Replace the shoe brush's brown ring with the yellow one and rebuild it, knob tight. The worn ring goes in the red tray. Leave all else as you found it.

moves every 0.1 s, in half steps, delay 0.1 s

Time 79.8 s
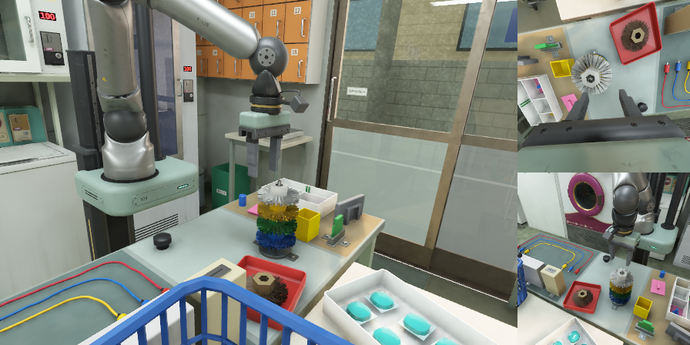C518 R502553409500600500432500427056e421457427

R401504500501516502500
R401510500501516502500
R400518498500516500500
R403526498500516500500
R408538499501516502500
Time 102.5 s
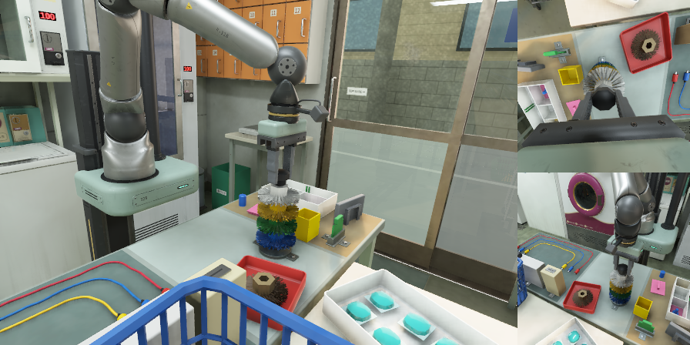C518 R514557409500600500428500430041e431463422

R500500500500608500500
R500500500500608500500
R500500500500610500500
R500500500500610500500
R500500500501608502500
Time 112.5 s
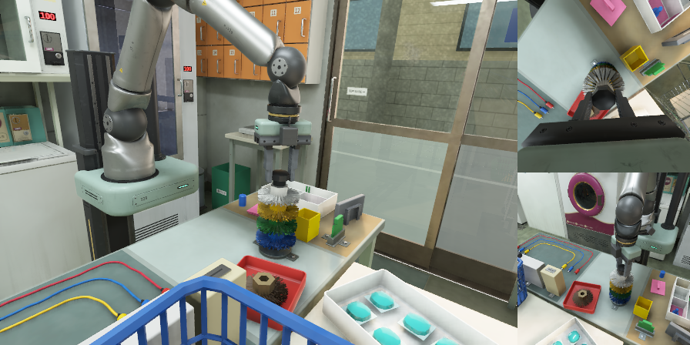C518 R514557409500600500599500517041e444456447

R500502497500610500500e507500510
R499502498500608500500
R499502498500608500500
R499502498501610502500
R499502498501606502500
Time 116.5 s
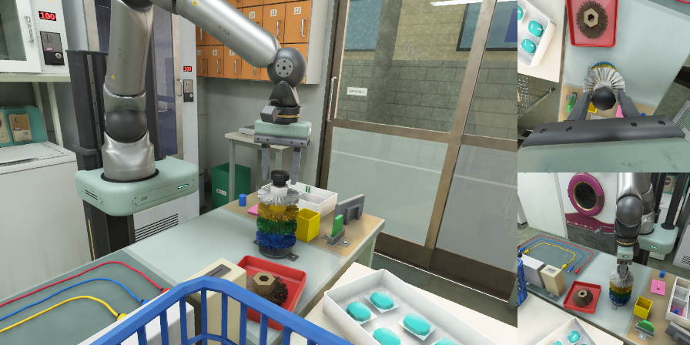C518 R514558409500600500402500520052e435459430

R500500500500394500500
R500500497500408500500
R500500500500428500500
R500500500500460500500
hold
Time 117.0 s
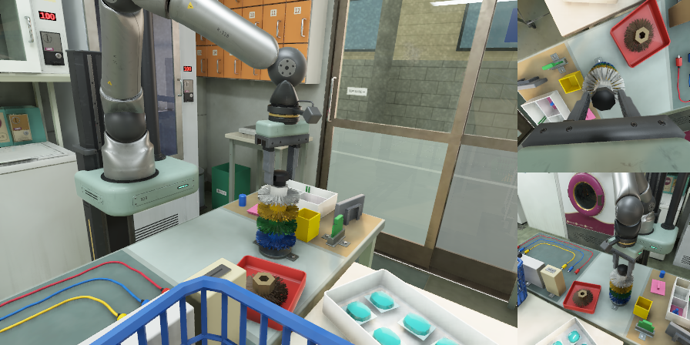C518 R514557409500600500423500436052e432463422

hold
R500500500500500500460
R500500500500500500460
R500500500500500500460
R500500500500502500490
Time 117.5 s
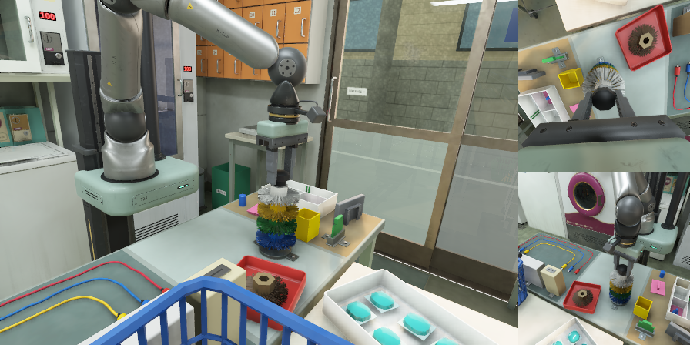C518 R514557409500600500427500432041e432463421

R500500500500506500490
R500500500500528500490
R500500500500554500500
R500500500500582500500
R500500500500600500500
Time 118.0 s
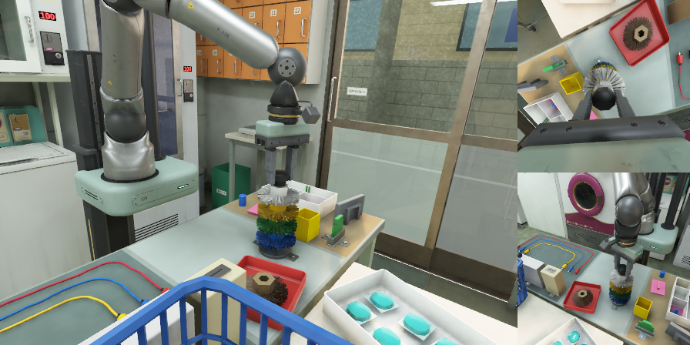C518 R514557409500600500414500449041e432462423

R500500500500608500500
R500500500500610500500
R500500500500608500500
R500500500500608500500
R500500500500610500500
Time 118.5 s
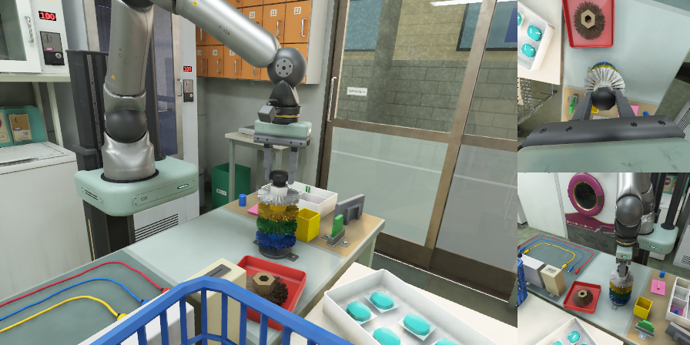C518 R514557409500600500411500545041e436459432

R500500500500610500500
R502500499500608500500
R502500499500608500500
R502500499500610500500
R502500499500610500500
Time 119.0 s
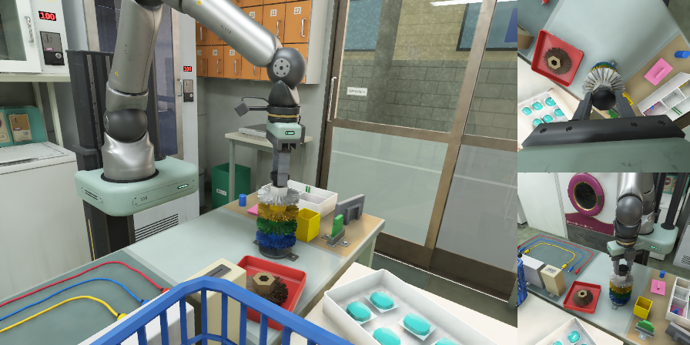C518 R514558409500600500493500600041e439457439

R502500499500610500500
R502500499500608500500
R502500499500608500500e508500511
R500500497500610500500
R500500497500610500500
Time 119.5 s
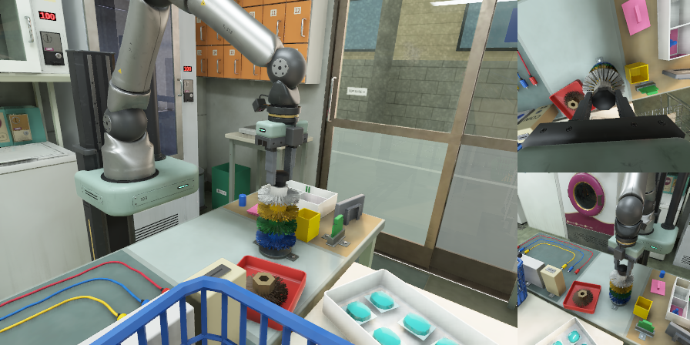C518 R514558409500600500582500557041e442456444

R500500497500610500500
R500500497500608500500
R500500497500608500500
R500500497500610500500
R500500497500610500500
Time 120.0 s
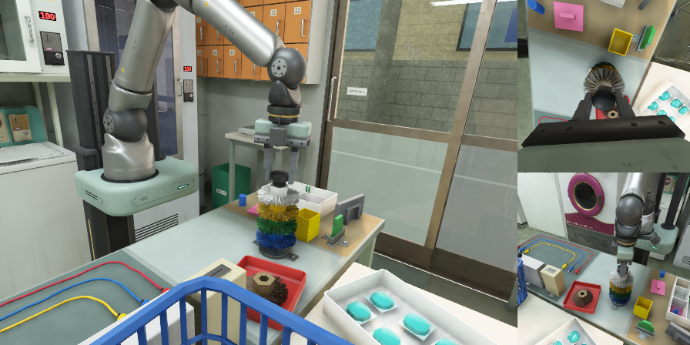C518 R514558409500600500591500458041e445456449

R499500498500610500500
R499500498500606500500
R499500498500590500500
R499500498500572500500
R499500498500556500500
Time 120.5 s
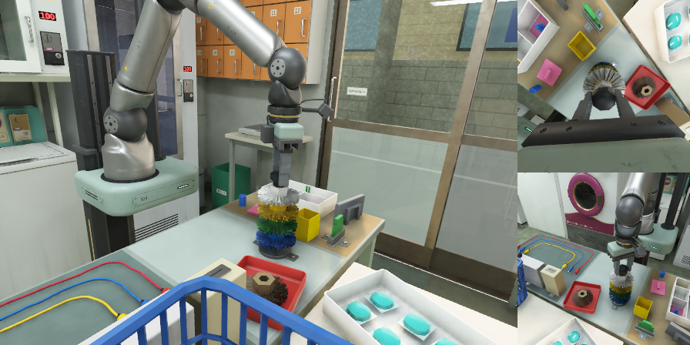C518 R514558409500600500516500401041e448456454

R499500498500546500500
R499500498500538500500
R499500498500528500500
R500500500500518500500
hold
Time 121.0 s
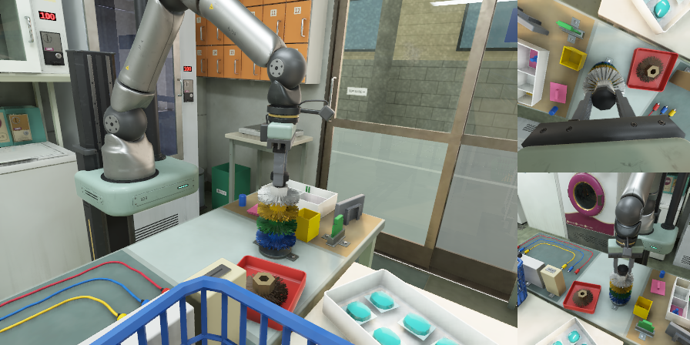C518 R514558409500600500479500402041e449456456

hold
R502500499500504500516
hold
hold
hold
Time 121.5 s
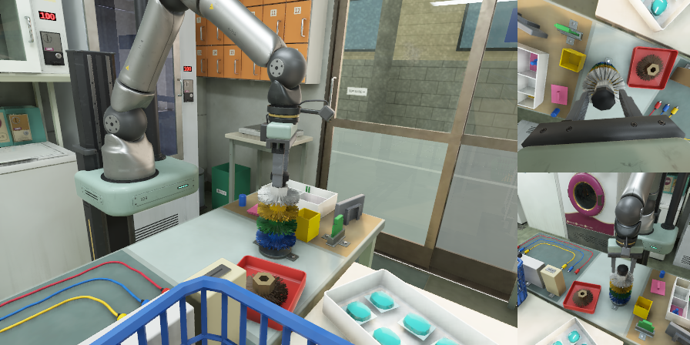C518 R514558409500600500476500403057e449456456

R498498501
R500478500
R500452500
R500426500
R500412500
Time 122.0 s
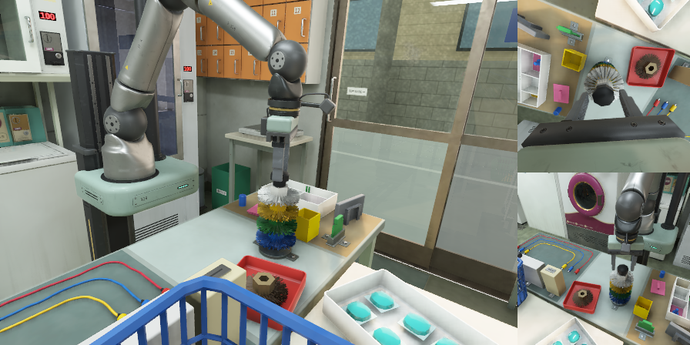C518 R514553409500600500475500403057e448455457

R500422500
R499444498
R500472500
R500492500
hold
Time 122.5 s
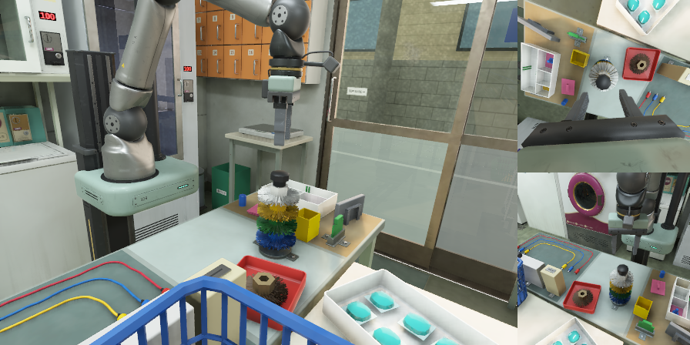C518 R514535409500600500475500403057e442452459

hold
R500500500
hold
hold
hold
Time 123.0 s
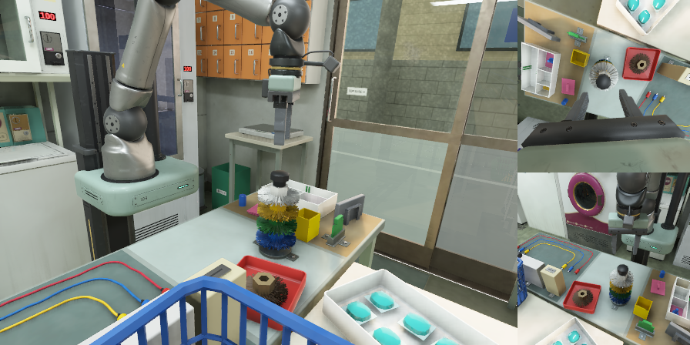C518 R514535409500600500475500403057e442452459

hold
hold
